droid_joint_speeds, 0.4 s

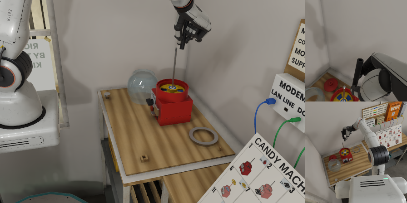R joints 11 12 93 25 62 -49, 676 50 385, -8 42 -91, 98 18 0, 0, tips 20 56 175, 23 89 177, 9 64 89, -14 61 80, -31 59 72. Torso joints 589. Base. Camera 248 -882 701, 28 81 -51, 95 -30 5

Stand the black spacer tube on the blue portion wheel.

[-0.04, -0.02, 0.03, 0.00, -0.04, 0.04, 1.00, 0.000, 0.000, 0.000, 0.000, 0.000, 0.000, 0.000, 0.000, 0.000, 0.000, 0.000, 0.000, 0.000, 0.000, 0.000, 0.000, 0.000, 0.000, 0.000]
